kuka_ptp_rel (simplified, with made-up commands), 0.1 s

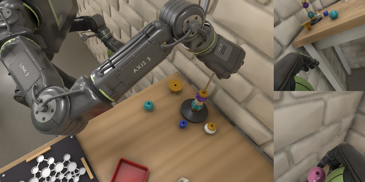R joints 86 48 -59 88 67 -76 68, 620 -240 1177, 18 46 -87, 93 -37 -1, 20, tips 15 22 124, 15 71 125, 7 44 65, -10 41 57, -21 41 52. L joints -25 3 -31 137 -1 -61 1, 289 -7 861, 16 -28 -95, -87 41 -27, 96, tips 15 12 123, 21 -106 124, 4 -106 125, -13 -107 122, -28 -104 102. Torso joints 454. Base. Camera 434 -613 1553, -6 56 -83, 99 11 1

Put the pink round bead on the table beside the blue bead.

R: PTP_REL {A1 0.07, A2 1.30, A3 0.61, A4 1.07, A5 0.75, A6 -0.61, A7 -0.27}
R: GRIP(5.4)
R: SET_middle({middle_x 0.0, middle_y 1.0, middle_z -0.7})
L: PTP_REL {A1 -0.03, A2 -0.02, A3 -0.04, A4 0.00, A5 -0.06, A6 0.02, A7 0.00}
